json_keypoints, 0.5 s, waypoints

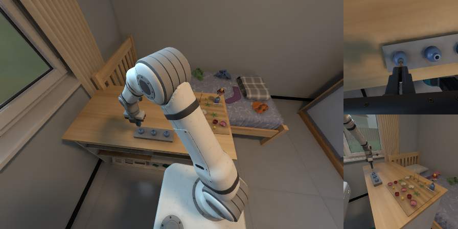R 365 442 125, 0 0 -100, -3 -100 0, 5. Base. Camera -3 163 757, 60 11 -79, 17 -98 0
{"arm": {"points": [364.3, 442.6, 244.8, 365.1, 454.4, 124.8, 364.4, 429.5, 124.9]}, "base": [0.0, 0.0, 0.000]}

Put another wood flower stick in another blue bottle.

{"arm": {"points": [362.8, 442.3, 238.6, 364.3, 460.8, 118.5, 363.3, 422.9, 118.7]}}
